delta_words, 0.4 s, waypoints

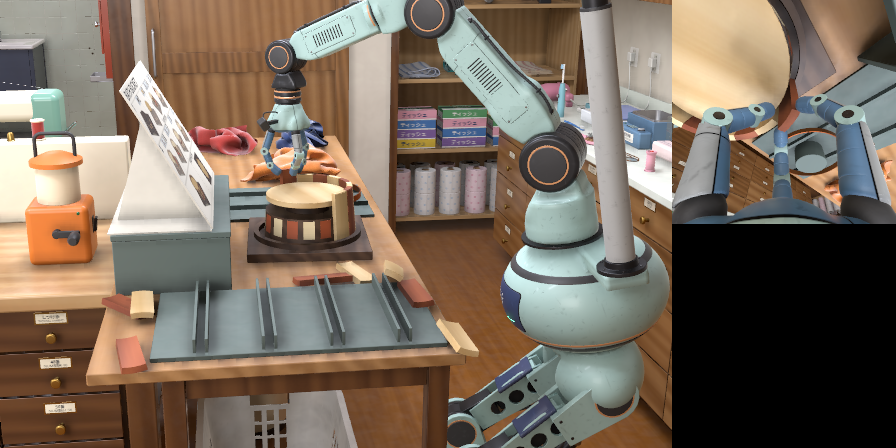R -105 486 1959, 1 100 -2, -44 2 90, 32, tips 0 -20 143, 24 10 145, -24 9 145. Base. Camera 633, 0 30 95, 100 0 0

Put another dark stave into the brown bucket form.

R down 9 close 15t500499500i489498496m511498496 B500500500
